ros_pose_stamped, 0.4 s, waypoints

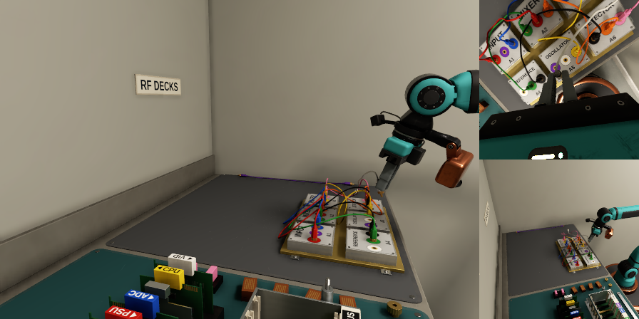R 451 -50 137, 31 -13 -94, -40 -92 0, 12. Base. Camera 520 740 342, 35 -92 -19, -93 -35 -1
pose: {position: {x: 0.4511, y: -0.0499, z: 0.1372}, orientation: {x: 0.965, y: -0.201, z: 0.168, w: 0.035}}
gripper: {position: 0.0124}
base: {forward: 0.0000, left: 0.0000, turn_left: 0.000}

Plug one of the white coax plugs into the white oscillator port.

pose: {position: {x: 0.4614, y: -0.0736, z: 0.1055}, orientation: {x: 0.929, y: -0.192, z: 0.308, w: 0.070}}
gripper: {position: 0.0004}
